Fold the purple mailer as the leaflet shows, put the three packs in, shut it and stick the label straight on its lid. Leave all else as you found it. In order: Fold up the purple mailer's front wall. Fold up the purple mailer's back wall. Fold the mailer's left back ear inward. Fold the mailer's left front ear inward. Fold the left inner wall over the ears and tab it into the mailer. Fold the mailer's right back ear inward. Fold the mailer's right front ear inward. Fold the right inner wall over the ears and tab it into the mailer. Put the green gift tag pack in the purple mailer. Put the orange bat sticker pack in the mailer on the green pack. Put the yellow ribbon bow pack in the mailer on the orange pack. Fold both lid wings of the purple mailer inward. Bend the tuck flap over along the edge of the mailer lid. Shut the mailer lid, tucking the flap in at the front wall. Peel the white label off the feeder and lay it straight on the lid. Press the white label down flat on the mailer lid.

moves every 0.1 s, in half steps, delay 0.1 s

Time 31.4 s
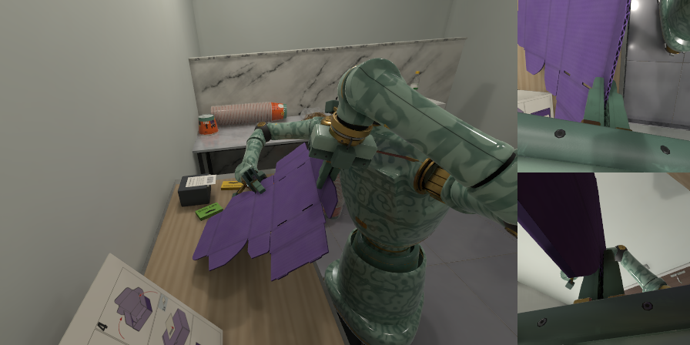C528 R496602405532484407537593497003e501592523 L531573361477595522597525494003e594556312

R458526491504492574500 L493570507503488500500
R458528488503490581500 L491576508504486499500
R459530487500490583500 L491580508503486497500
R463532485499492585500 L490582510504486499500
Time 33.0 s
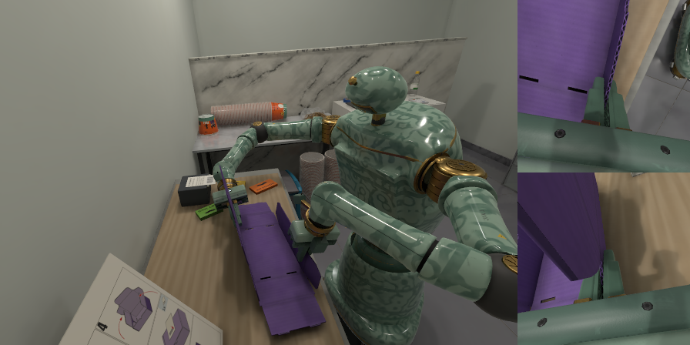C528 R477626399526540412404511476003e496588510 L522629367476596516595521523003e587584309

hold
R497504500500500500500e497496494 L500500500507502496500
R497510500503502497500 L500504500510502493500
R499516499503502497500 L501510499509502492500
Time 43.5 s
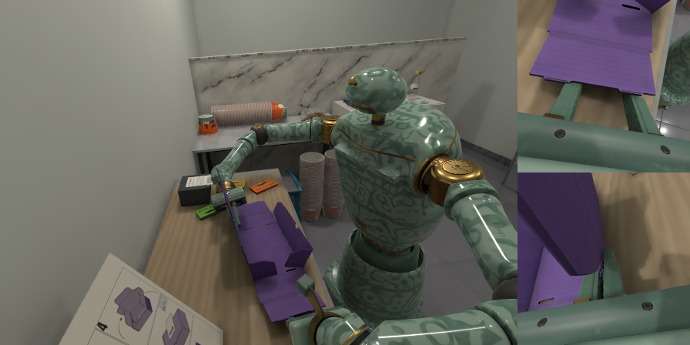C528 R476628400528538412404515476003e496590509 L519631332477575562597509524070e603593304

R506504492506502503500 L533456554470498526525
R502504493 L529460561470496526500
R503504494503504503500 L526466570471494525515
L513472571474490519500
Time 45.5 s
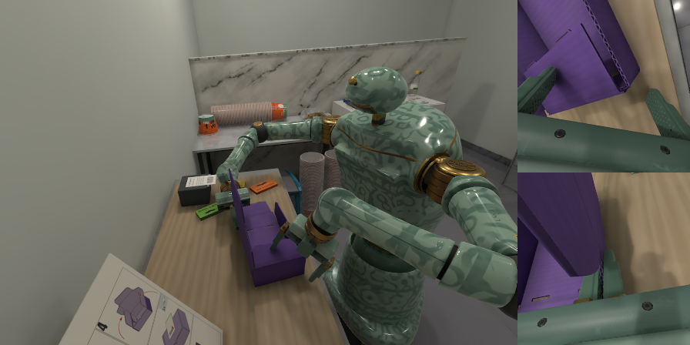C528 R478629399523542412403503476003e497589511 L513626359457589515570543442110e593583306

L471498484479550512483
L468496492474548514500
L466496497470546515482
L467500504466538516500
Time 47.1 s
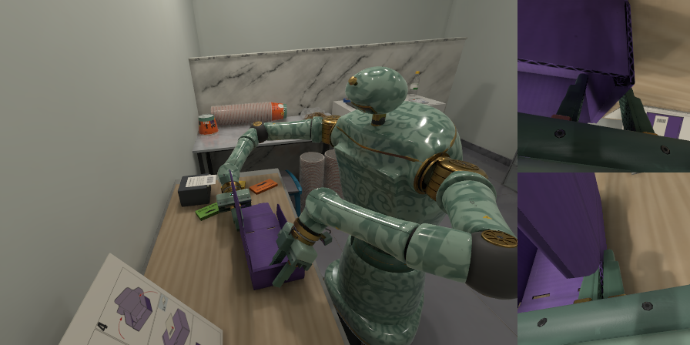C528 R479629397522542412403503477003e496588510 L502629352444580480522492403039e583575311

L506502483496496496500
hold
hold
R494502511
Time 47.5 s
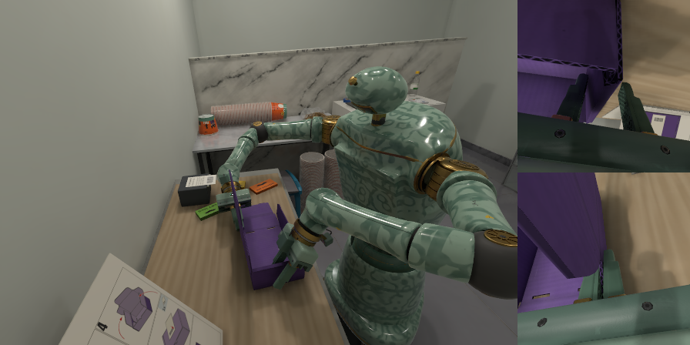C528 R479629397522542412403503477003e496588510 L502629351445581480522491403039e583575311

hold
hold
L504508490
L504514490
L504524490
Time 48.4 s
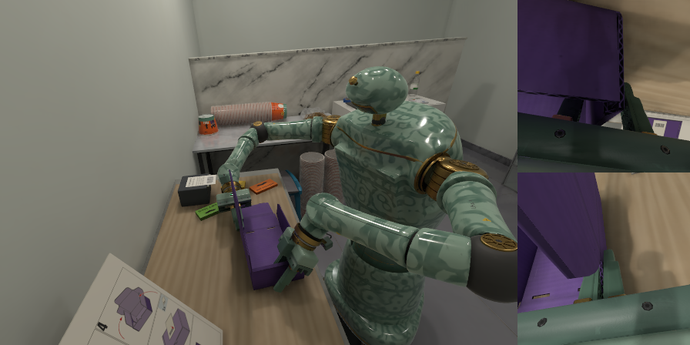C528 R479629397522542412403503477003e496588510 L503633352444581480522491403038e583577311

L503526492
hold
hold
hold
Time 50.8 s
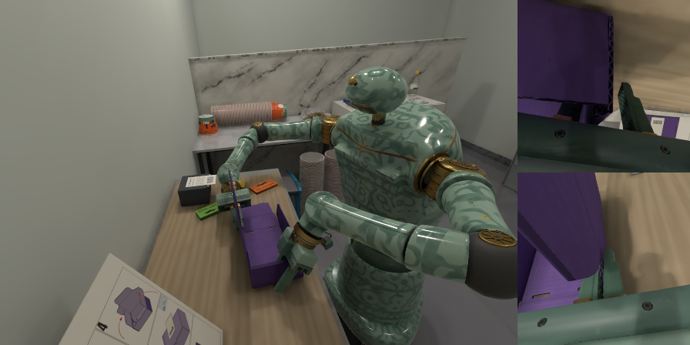C528 R478629398522542412403503477003e496588510 L503632351446581478522488403038e582576312

L501518499
L501520499
L503524497
L501524496
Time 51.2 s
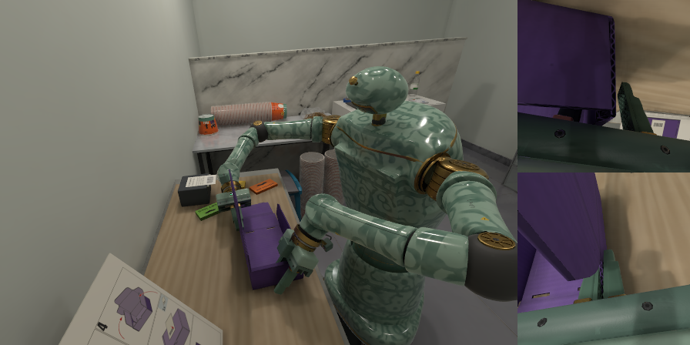C528 R479629398521543412403502477003e496588510 L503633351445581478522488403037e582576312

L501524496
hold
hold
L497500511510498504500
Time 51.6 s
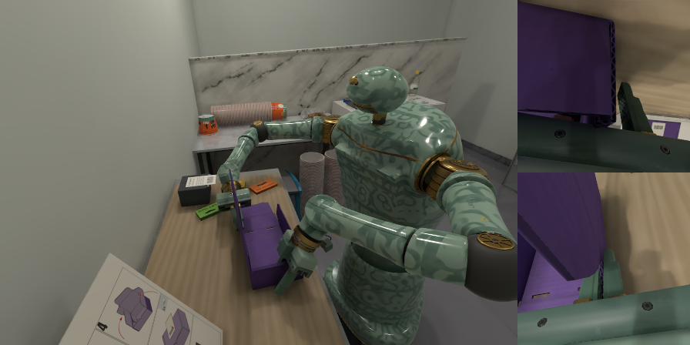C528 R479629398521543412403502477003e496588510 L503634351446581478522489403037e582577312

L494482525521498507493
L492476527517498509500
R497500508500500500527 L494482517506498506484
R495494518 L497492508500500503500
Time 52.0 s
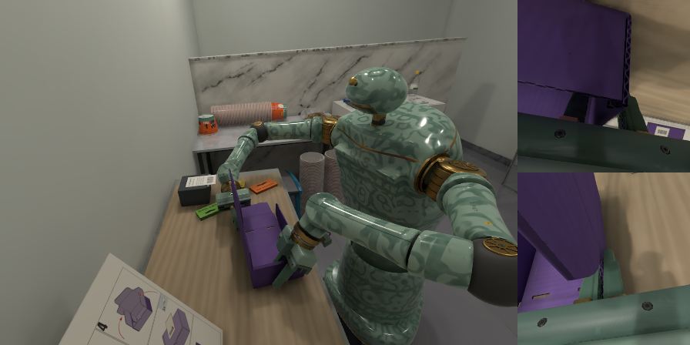C528 R478629399522542412403502477005e497588511 L502631355444582487523500403016e583578311

R491484534 L500496503499500501486
R485468562
R477460586501500501494
R467468596514502506500e522456557
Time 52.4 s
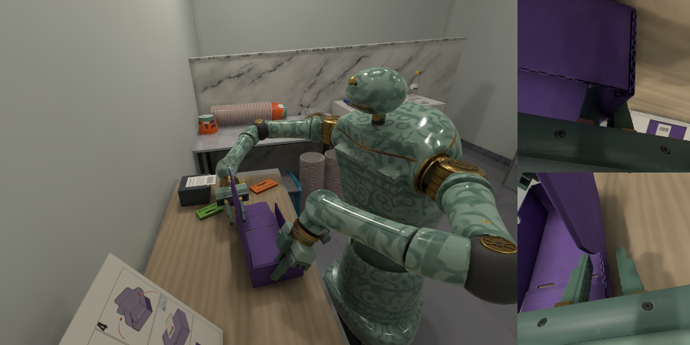C528 R475625408521543412403502477030e499586520 L502630355443581486524500403009e582577311

R459484590528506509476e519442540
R458504560539510509500e508442509 L500502500
R463522533539512509500e498446480 L500504500
R476520512527508508500e496464479
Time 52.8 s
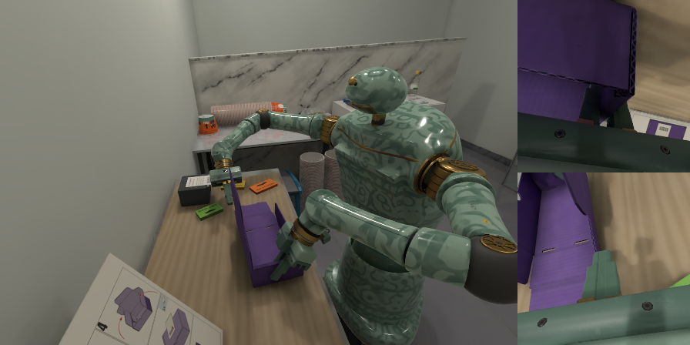C528 R467623424514561422402501483000e501574523 L502631356443581486524500403009e582577311

hold
R500500503503500500500 L501502499500500500500
hold
hold
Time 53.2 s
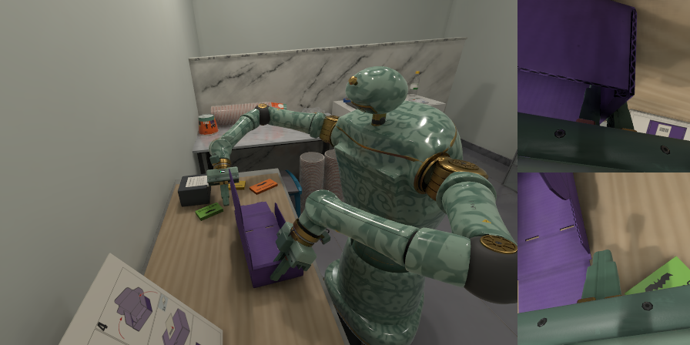C528 R465625425511567427401500485000e501572522 L502631355443581486524500403009e583577311

R501500499
Re500516506
Re498532507
Re497538506
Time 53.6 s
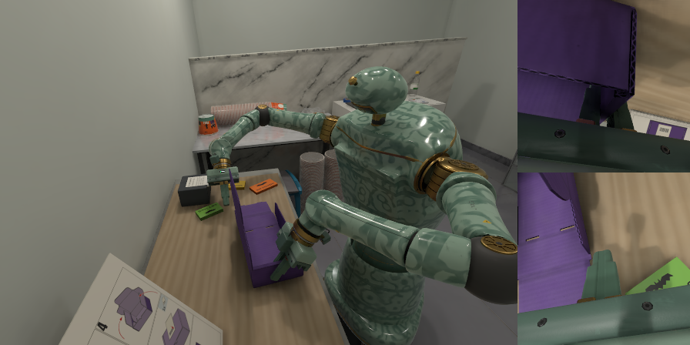C528 R465625425511567427401500485000e501576523 L502631355443581486524500403009e583577311

R500498500e500540508
Re499540504
Re500536503
R500498500
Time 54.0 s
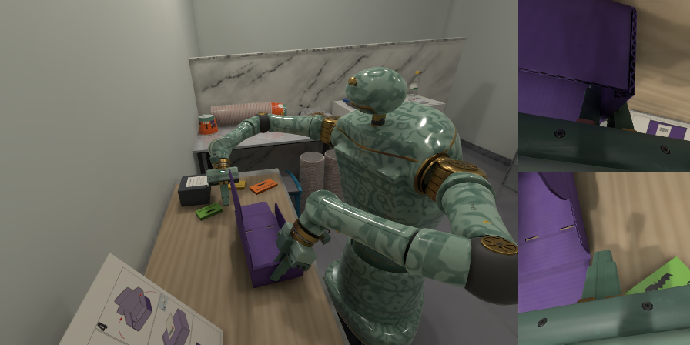C528 R465625425511567427401500485000e501583524 L502631355443581486524500403009e583577311

hold
hold
R506510480
R512518458
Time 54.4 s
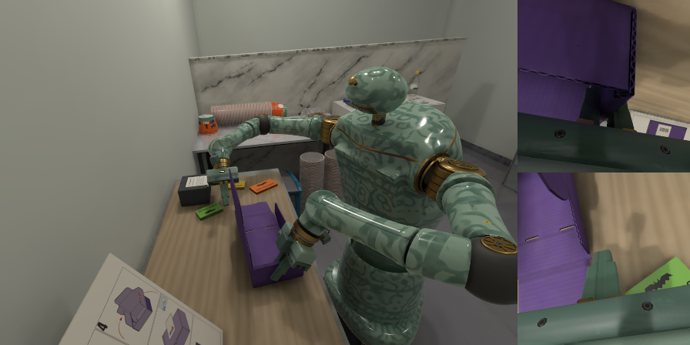C528 R465625424511567427401500485000e501584523 L502631355443581486524500403009e583577311

R515524449
R518522452
R540514475500510500500
R565504495501520501500
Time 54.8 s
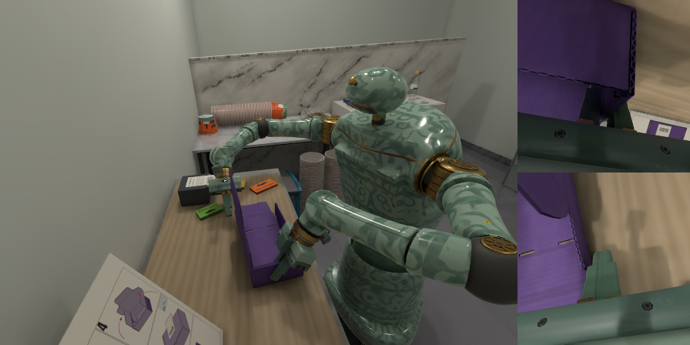C528 R470630414510567427401500487000e499586519 L502631355443581486523500403009e583577311

R568498498500530500500 L501502501
R558498485500534500500
R551500470500540500500e496484490
R546500458499544499500
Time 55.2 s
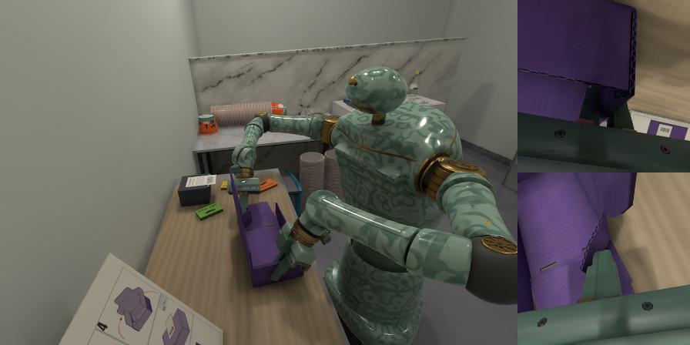C528 R483630412491568427401499511000e500581522 L502631356443581487523500403009e583578311

R532498447499550499500 L500502500
R515498441499554499500
R498498443499558499500
R485498450499558501500
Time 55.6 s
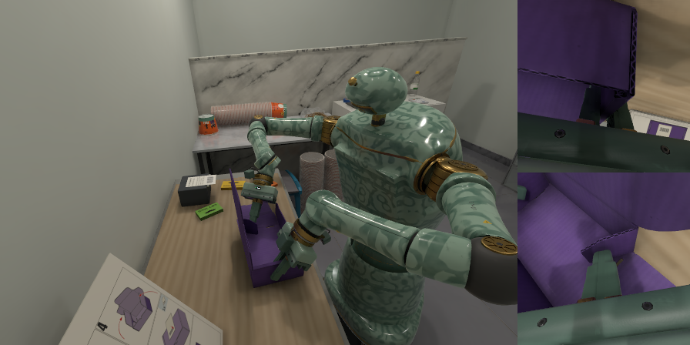C528 R487630400465568435412500547000e496583507 L502631356443581486524500403009e583578311

R479498461499552501500e490490409
R481498474499544501500
R487498487500528500500
R497498500500508500500
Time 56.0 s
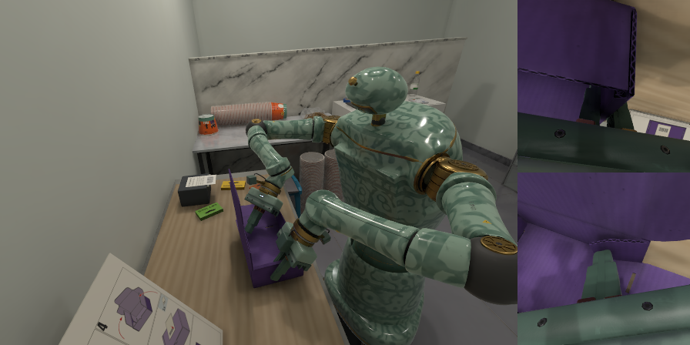C528 R484629394447567448430499571000e494581492 L502631355443581486524500403009e582577311

R516480531500482500500
R537460564500462500500
R545446581500454500500
R544446583503452500500
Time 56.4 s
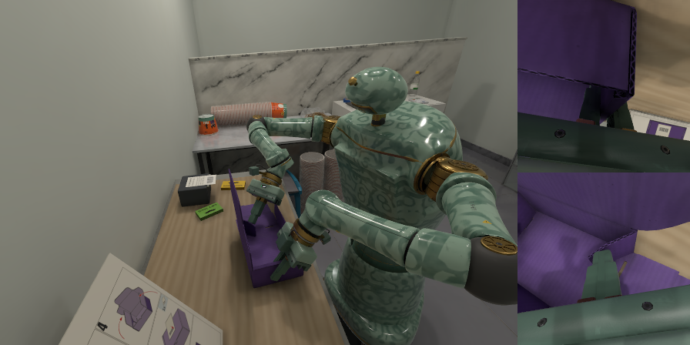C528 R490622405458567438417499555000e496578509 L502631355443581486524500403009e583578311

R543454576504446499500
R544460566506440497500
R549468556506440497500
R556476549506442497500
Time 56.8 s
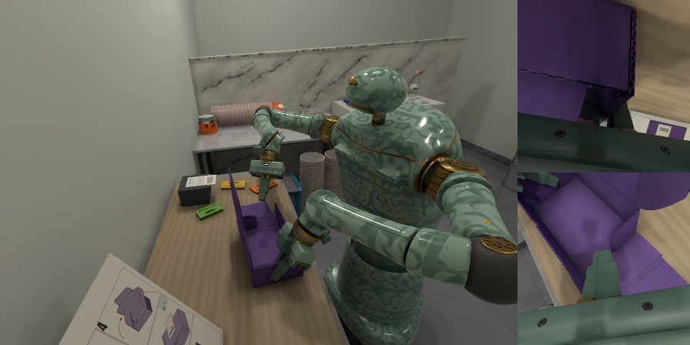C528 R499614419486570430402499518000e505575530 L502631355443581486524500403009e583578311

R567494541504456499500
R576516532501474499500
R566544517501488499500
R548562501
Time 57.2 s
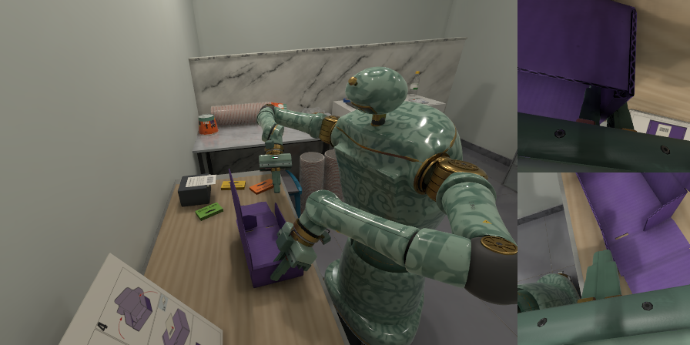C528 R513617426502571429400499497000e509578537 L502631356443581486524500403009e583578311

R523568486
R505562482
R496540487
R499516496
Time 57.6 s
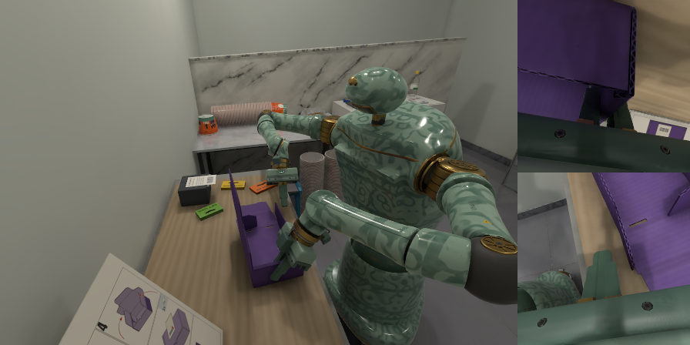C528 R515630423503571430400500496000e506583533 L502631356443581486524500403009e583577311

hold
hold
R476498504500488500500
R455498505500476500500
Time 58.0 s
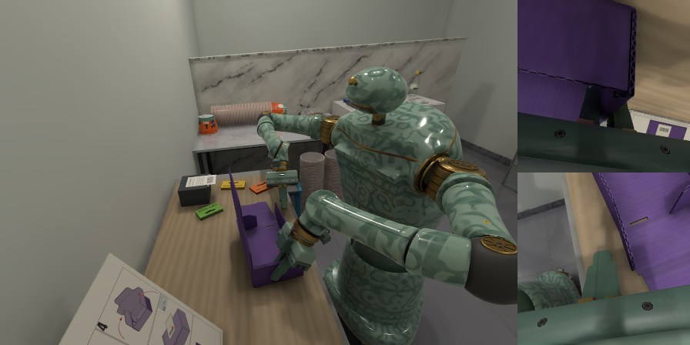C528 R514630423505571430400500493000e506583534 L502631356443581486524500403009e583578311

R446498499500472500500
R451498486500474500500e486494477
R457496472500484500500e479494464
R461496460e477496456
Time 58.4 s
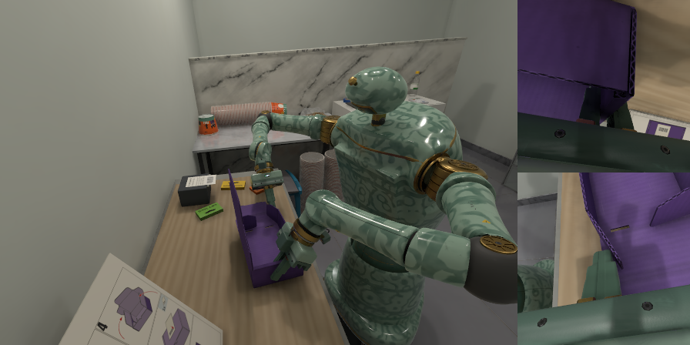C528 R503630421517571432403500476000e504582530 L502631355443581486525500403009e582577311

R473498449
R484498440
R501498441
R516500445
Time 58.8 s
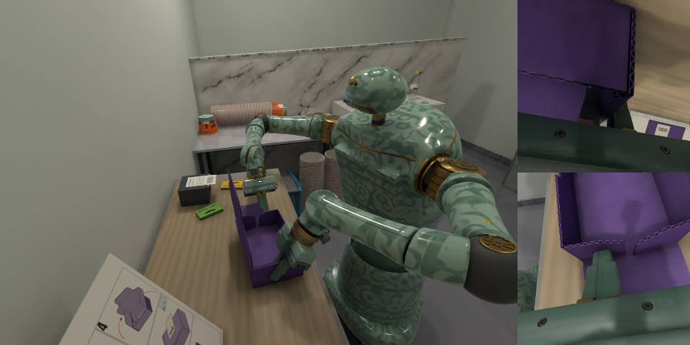C528 R500630409517571432403500476000e499582518 L502631355443581486524500403009e582577311

R528500454499500501500
R535500464
R536500477
R531500486
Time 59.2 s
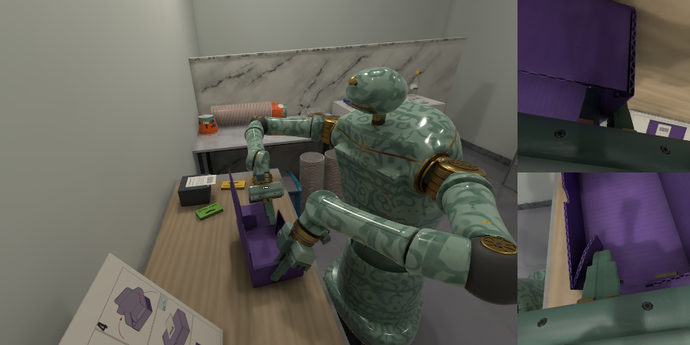C528 R506630401517571432403500476000e496582511 L502631355443581486523500403009e583577311

R519498493
R504494504
R478472535
R456448567
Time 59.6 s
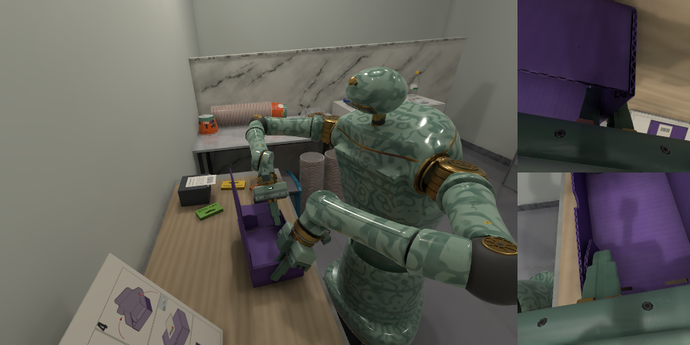C528 R506627403517571432403500476000e497581513 L502631356443581487523500403009e583578311

R449442588
R450452595500500500513e537484584
R450476598
R449498602501498499525
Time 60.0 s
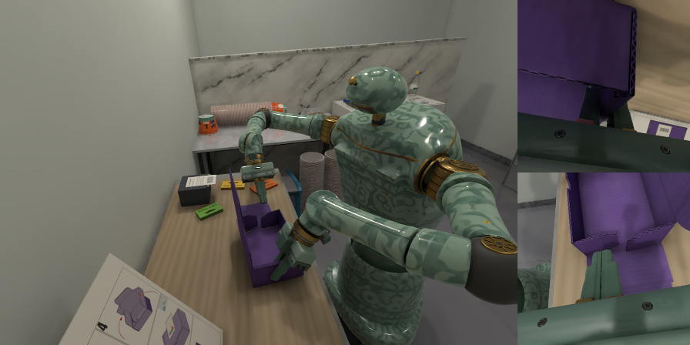C528 R496618422516571431403499476013e505578531 L502631356443581486523500403009e583578311

R446516605
R447524601500500500505
R458544586
R469560566
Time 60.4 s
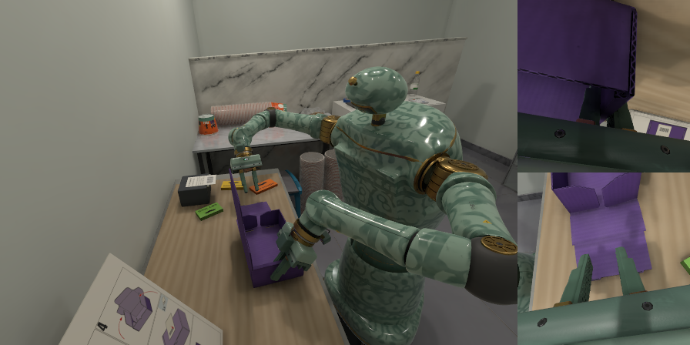C528 R485623443517570431403499476030e513583543 L502631356443581486523500403009e583578311

R482546536
hold
hold
hold
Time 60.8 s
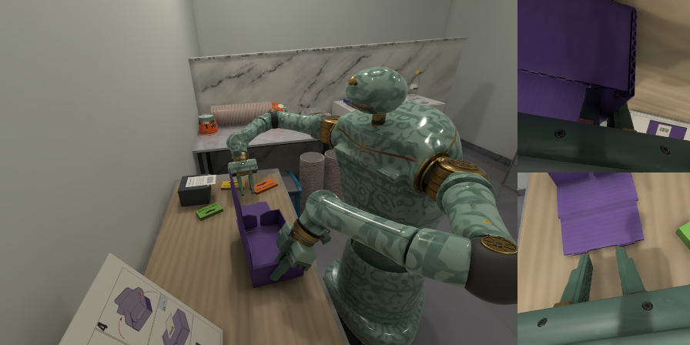C528 R483629448517571431403500476030e515585545 L502631356443581486524500403009e583578311

R501512499 L501502499506500500500
R503524497 L500500497510500502500
R504528496500502500500 L500500497511500503500
R506524492500502500503 L500500497510500502500
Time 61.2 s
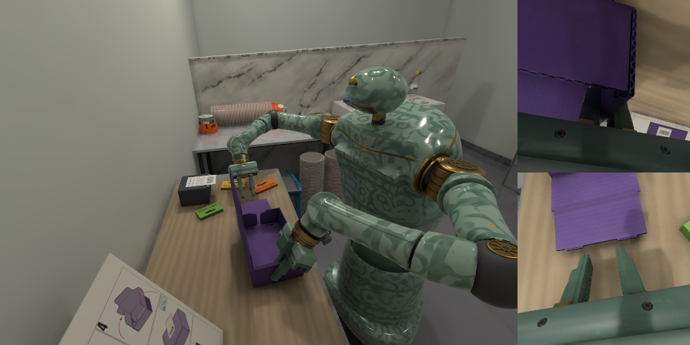C528 R484633447517571431403500476030e514586545 L502631355442581491523505403009e585579310

R512516478 L500500497507500502500
R516504462500500500504e482494478
R518498452
R519494454501500504511
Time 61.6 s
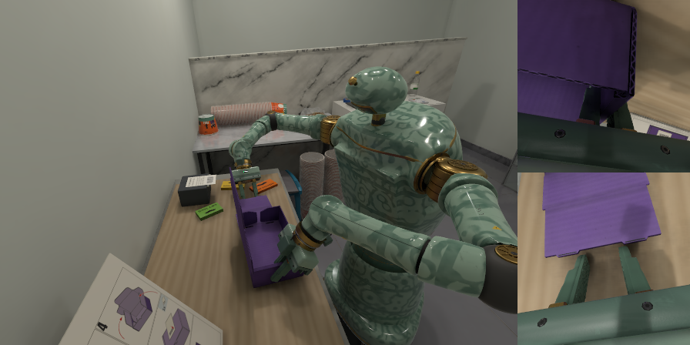C528 R486635440517571431403500477037e511586541 L502631355441581493523509403009e587580309

R528480462507502516500 L501500501496500499500
R537464470512502530522 L500502506494500497500
R546458470515502538500 L500502508496500499500
R550458465515502538524 L500502508497500500500
